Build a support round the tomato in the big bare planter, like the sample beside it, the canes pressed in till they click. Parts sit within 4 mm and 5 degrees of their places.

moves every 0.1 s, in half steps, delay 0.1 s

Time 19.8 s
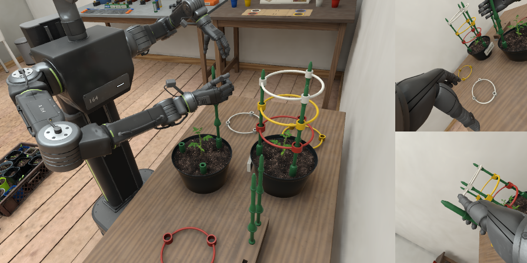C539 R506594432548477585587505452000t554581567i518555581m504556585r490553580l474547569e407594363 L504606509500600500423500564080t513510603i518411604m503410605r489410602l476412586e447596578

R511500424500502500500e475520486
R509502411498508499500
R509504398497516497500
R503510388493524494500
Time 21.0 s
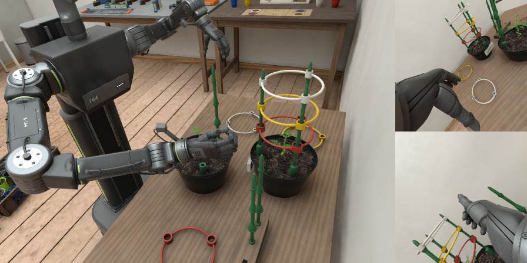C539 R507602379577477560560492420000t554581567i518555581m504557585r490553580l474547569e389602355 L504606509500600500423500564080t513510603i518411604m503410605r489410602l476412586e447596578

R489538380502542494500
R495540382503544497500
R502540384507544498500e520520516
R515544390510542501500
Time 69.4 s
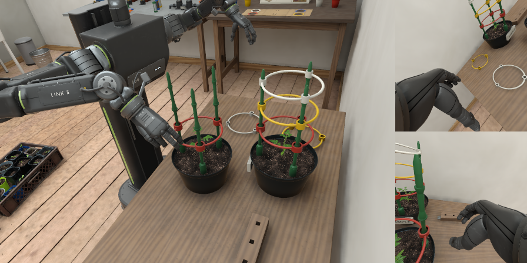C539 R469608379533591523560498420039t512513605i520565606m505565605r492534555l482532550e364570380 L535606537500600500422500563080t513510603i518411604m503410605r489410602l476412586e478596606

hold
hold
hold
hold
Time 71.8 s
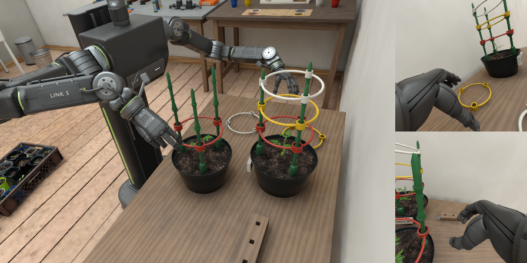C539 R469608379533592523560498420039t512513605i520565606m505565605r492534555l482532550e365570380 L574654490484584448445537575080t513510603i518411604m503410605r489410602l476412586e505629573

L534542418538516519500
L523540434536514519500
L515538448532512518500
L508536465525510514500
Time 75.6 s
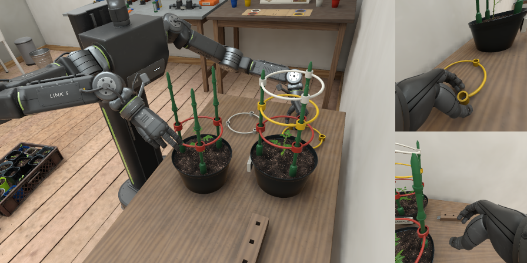C539 R469608379533591523560498420039t512513605i520565606m505565605r492534555l482532550e364570380 L580680473463591480453500588032t513481604i519438605m505436604r492466555l482467549e522626536

Lt499508501m500497501r500500501l500500501
Lt500497500i500505500m500505500
Lt500495500i500505500m500505500
Lm500505500
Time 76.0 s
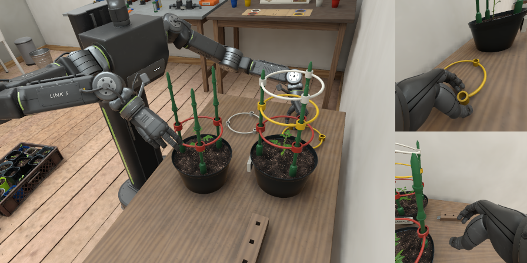C539 R469608379533591523560498420039t512513605i520565606m505565605r492534555l482532550e364570380 L580680473463591480453500588035t513484604i519437605m505437605r491466555l482467550e522626536

Lt500496500i500505500m500505500
Lt500496500m500505500
Li500505500m500505500
Lt500496500i500505500m500505500
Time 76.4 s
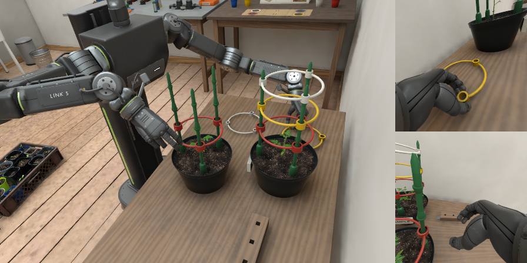C539 R469608379533591523560498420039t512513605i520565606m505565605r492534555l482532550e364570380 L580680473463591480453500588023t513479604i519443605m505443605r491466555l482467550e522626536

Lt500496500i500505500m500505500
Lt500501500i500505500m500500499
Li500505500
Lt500497499i500501499m500502499
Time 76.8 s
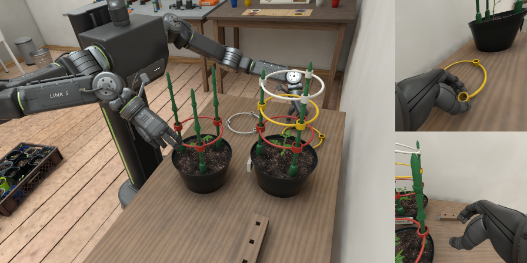C539 R469608379533591523560498420039t512513605i520565606m505565605r492534555l482532550e364570380 L580680473463591480453500588019t513478605i520447606m505445606r491466555l482467550e522626536

Lt500492498i500501499m500504499r500500499l500500499
Lt500492499m500504500r500500498l500500498
Lt500494499r500500497
L498486501l501500498
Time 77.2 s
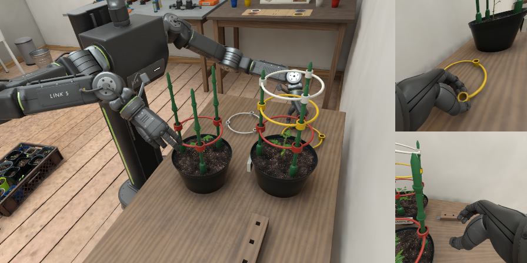C539 R469608379533591523560498420039t512513605i520565606m505565605r492534555l482532550e364570380 L580680473463591480453500588018t513478604i520448605m505446605r492466554l482467549e522626536

L498464501r500499498l501499498
L500436500e509482526
L501410498500498500500e513474535
L500388494500494500500
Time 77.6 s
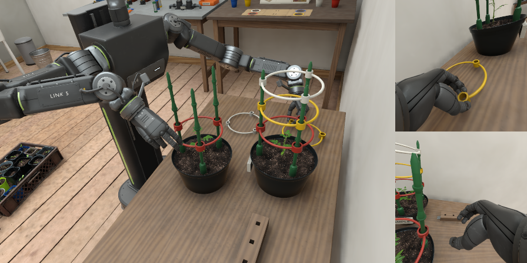C539 R469608379533591523560498420039t512513605i520565606m505565605r492534555l482532550e364570380 L580673473463591480453500588018t513478604i520448605m505446606r492466552l482466547e523626538

L497376489500492500500
L496368486500492500500
L496366484500490500500e522452517
L495364482498490501500e525442515
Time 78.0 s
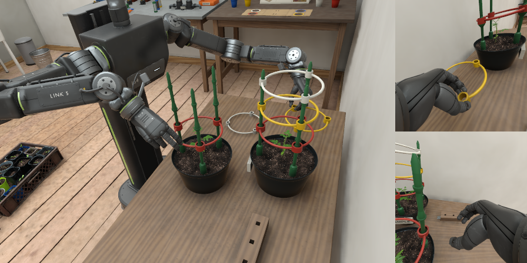C539 R469608379533591523560498420039t512513605i520565606m505565605r492534555l482532550e364570380 L580652471464591479449500586018t513478604i520448605m505446606r492466552l482466547e525620544

L493364479498490501500e527430516
L489366480498488501500e527426514
L487366480500486500500e524426509
L485366481500484500500e519428507
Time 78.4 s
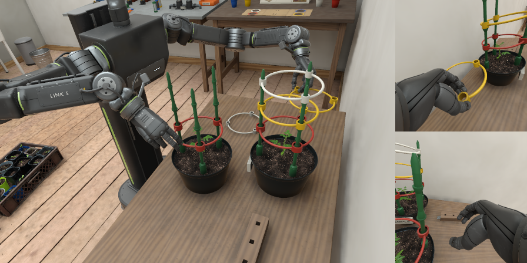C539 R469608379533591523560498420039t512513605i520565606m505565605r492534555l482532550e365570380 L579629467466591476443500582018t513478604i520448605m505446606r492466552l482466547e530609548

L481366480500482500500e518424503
L476368481500478500500e516420503
L470368481501476498500e512420501
L466370482499474498500e509412505
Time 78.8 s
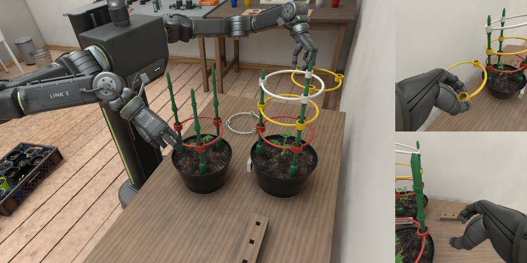C539 R469608379533591523560498420039t512513605i520565606m505565605r492534555l482532550e365570380 L576606463469591473434500575018t513478604i520448605m505446606r492466552l482466547e533596549

Re502500499 L459370482499472498500e503410503
L453374482499470498500e500406500
L445376482501468498500e495404496
L434382483501466498500e488400497
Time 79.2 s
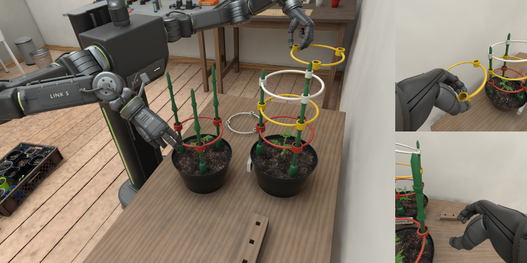C539 R469608379533592523560498420039t512513605i520565606m505565605r492534555l482532550e365570380 L569585460475592468422501563018t513478604i520448605m505446606r492466552l482466547e534580550

L421388484501464496500t501495499m500504498r500500499e483396493
L411400485501466496500e479402494
L399416483501472496500e473402494
L396442485501480496500e470412496
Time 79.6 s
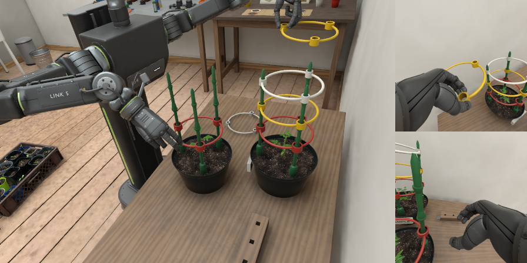C539 R469608379533591523560498420039t512513605i520565606m505565605r492534555l482532550e365570380 L556566456484592465411502546018t514478604i520448605m505446605r492466551l482466547e531563550

L403470484501492496500e471428500
L417496486501502498500e476448504
L437514488500510500500e482466505
L461518491500512500500e488482505
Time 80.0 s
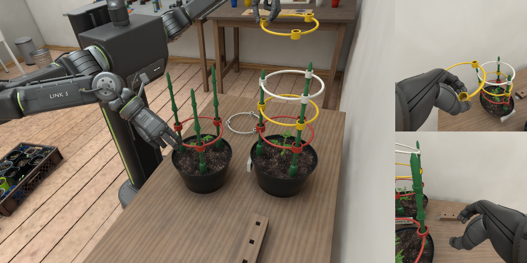C539 R469608379533591523560498420039t512513605i520565606m505565605r492534555l482532550e365570380 L540562453488593465409504541018t514478605i520448605m506446605r492466551l482466546e526550550

L480512496
hold
hold
hold
hold
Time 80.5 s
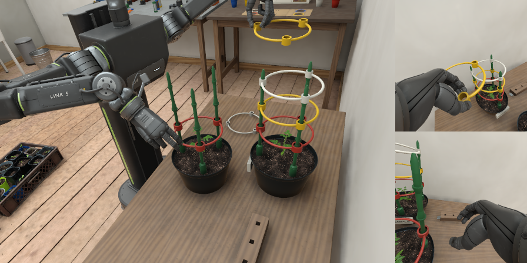C539 R469608379533591523560498420039t512513605i520565606m505565605r492534555l482532550e365570380 L537564452486593465411504545018t514478605i520448605m506446605r492466551l482466546e525548551

B498495502
B495486505
Lt499495499 B492476509
B489467512
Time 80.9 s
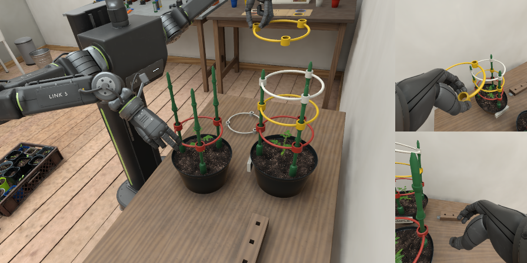C539 R468608378533592523561498421039t512513605i520565606m505565605r492534555l482532550e363570379 L535564452486593465410503544018t514478605i520448605m506446605r492466551l482466546e522548550

B486459515
B483451518
B481444521
B480439523
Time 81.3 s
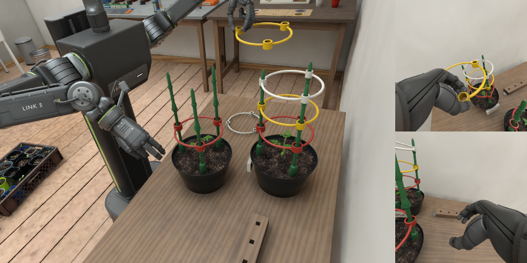C539 R459608371532592524564498423039t512513605i520565606m505565605r492534555l482532550e354571367 L523564448488593465409504541018t514478605i520448605m506446605r492466551l482466546e505548546

B479436524
B478434524
B478434525
B479435525
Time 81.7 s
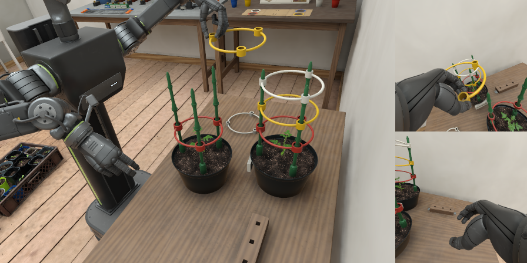C539 R444608359530591527569498428039t512513605i520565606m505565605r492534555l482532550e340570348 L502564440490593464406504534018t514478605i520448605m506446605r492466551l482466546e479548537

B480437524
B480441522
B482447519
B484454517
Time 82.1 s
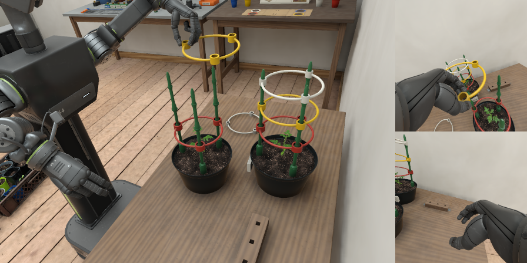C539 R429609344528591529574498433039t512513605i520565606m505565605r492534555l482532550e327570328 L481564429493593463404504527018t514478605i520448605m506446605r492466551l482466546e453548526

B487461514
B490470511
B493480508
B496490504
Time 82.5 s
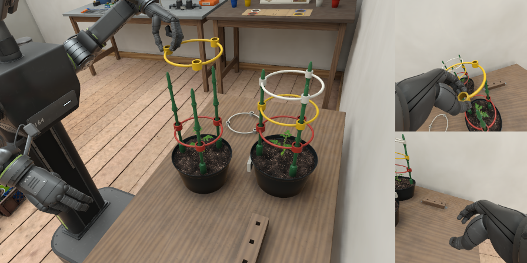C539 R421608336527591530577498436039t512513605i520565606m505565605r492534555l482532550e320570315 L470564423495593463403504523018t514478605i520448605m506446605r492466551l482466546e437548518

hold
hold
hold
hold
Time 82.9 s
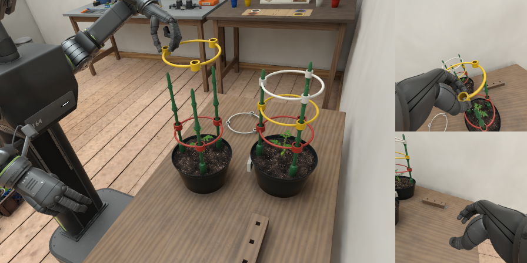C539 R421608336527592530577498437039t512513605i520565606m505565605r492534555l482532550e319570313 L470564424495593463403504523018t514478605i520448605m506446605r492466551l482466546e434548517

hold
hold
hold
hold
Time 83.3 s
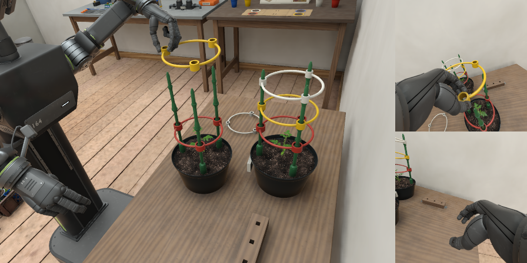C539 R421608336527591530577498436039t512513605i520565606m505565605r492534555l482532550e319571313 L469564423495593463403504523018t514478605i520448605m506446605r492466551l482466546e434548516

L492520498500504500500e499500502
L488538492500508500500e496500505
L488550492e498504506
L491546495
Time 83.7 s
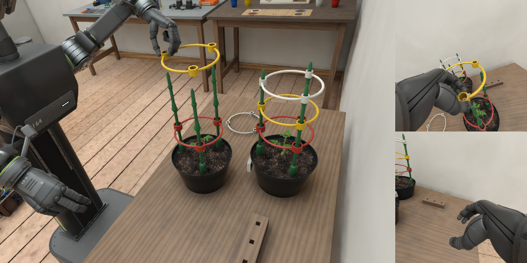C539 R421608336527591530577498437039t512513605i520565606m505565605r492534555l482532550e319570313 L468568422494593463403504525018t514478605i520448605m506446605r492466551l482466546e434548517

L496530499
Lt498495499
hold
L498500501
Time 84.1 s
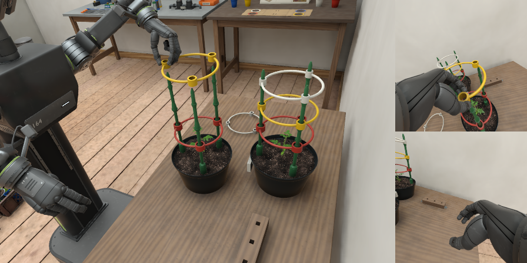C539 R421608336527591530577498437039t512513605i520565606m505565605r492534555l482532550e319571313 L468573422494593463404504526018t513478605i520448605m506446605r492466551l482466546e434549518

hold
hold
L498502499498502501500
L499504498495504503500
L501508498493506504500
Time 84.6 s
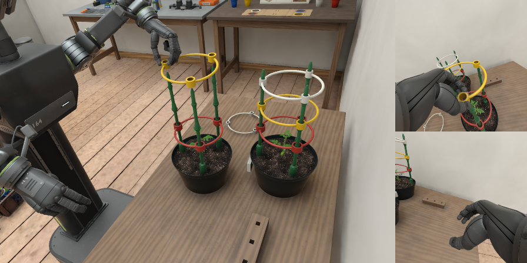C539 R421608336527591530577498437039t512513605i520565606m505565605r492534555l482532550e319571313 L468573422493593463404504526018t512478604i520448605m506446605r492466551l482466546e434549518

L501512498493506504500
L500526500t501495499
L498538499
L498546501
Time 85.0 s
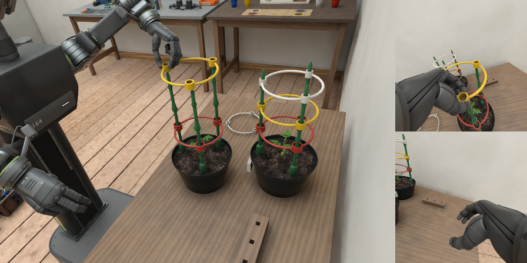C539 R421608336527591530577498437039t512513605i520565606m505565605r492534555l482532550e319571313 L468575421490591460404502529018t512478604i520448605m506446605r492466551l482466546e435552519

L498544501
L498530501
hold
hold
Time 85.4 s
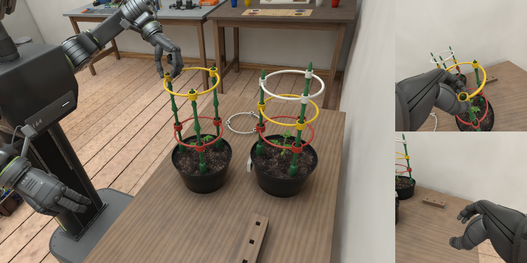C539 R421608336527591530577498437039t512513605i520565606m505565605r492534555l482532550e319571313 L468583421490591460404502529018t513478605i520448605m506446605r492466551l482466546e436555520

hold
hold
L499506502498500501500
L499514502496498501500
L499520502
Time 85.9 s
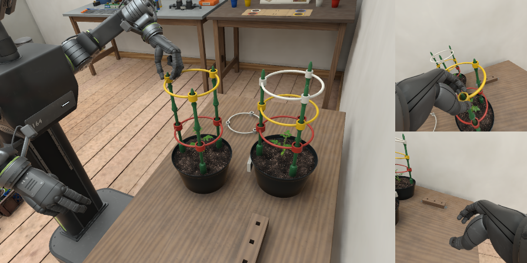C539 R421608336527591530577498437039t512513605i520565606m505565605r492534555l482532550e319571313 L468583421490591460404502530018t513478605i520448605m506446605r492466551l482466546e436555520

L498520501
L498518501
L498516501
hold
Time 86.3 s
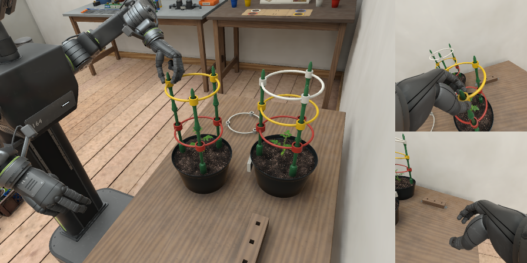C539 R421608336527591530577498437039t512513605i520565606m505565605r492534555l482532550e319571313 L468587421490590458404502529018t513478605i520448605m506446605r492466551l482466546e436557521

hold
hold
hold
L498518501499502498500e499500502
L498536501
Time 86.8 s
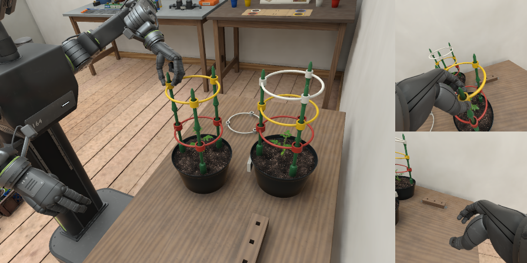C539 R421608336527591530577498437039t512513605i520565606m505565605r492534555l482532550e319571313 L468588421490590458404502529018t513478605i520448605m506446605r492466551l482466546e436557521

L497550503499502496500
L497556503499500496500
L497556503
L499554502499500498500
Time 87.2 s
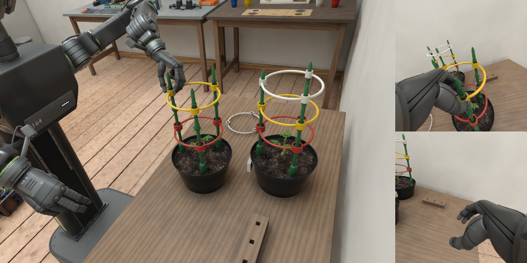C539 R421608336527591530577498437039t512513605i520565606m505565605r492534555l482532550e319570313 L468594421491590458405504529018t513478605i520448605m506446605r492466551l482466546e437559522

L499546502
L498536501
L498526501
L498520501
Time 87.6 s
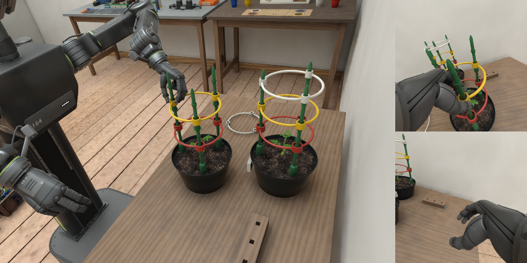C539 R421608336527591530577498437039t512513605i520565606m505565605r492534555l482532550e319570313 L468604421492590457405506530018t513478605i520448605m506446605r492466551l482466546e438563522

L498512501
hold
hold
hold
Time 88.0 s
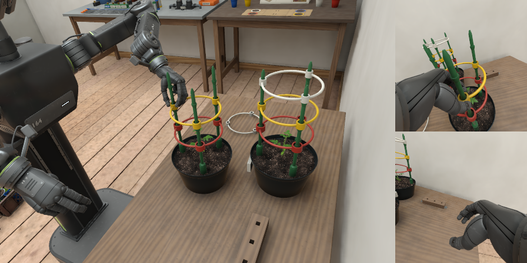C539 R421608336527591530577498437039t512514605i520565606m505565605r492534555l482532550e319570313 L468607421492590457405506530018t513478605i520448605m506446605r492466551l482466546e438564522

Lt499496499i500501500m500503499
Lt500499500m500501500
Lt500501500i500499500m500499500
Lt500501500m500499500
Lt500502500i500498500m500498500
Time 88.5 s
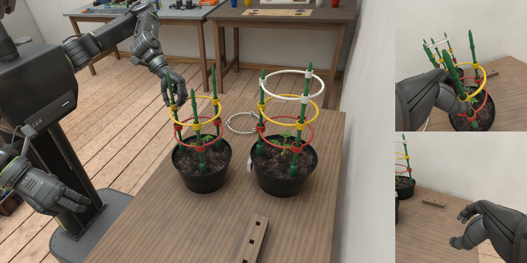C539 R421608336527591530577498436039t512513605i520565606m505565605r492534555l482532550e319570313 L468607421492590457405506530020t514479605i520447605m506446605r492466551l482466546e438564522

Lt500503500i500497500m500497500
Lt500505500i500492500m500494500r500500501
L499500502t500505500i500491500m500493500r500500502l500500501
Lr500501502
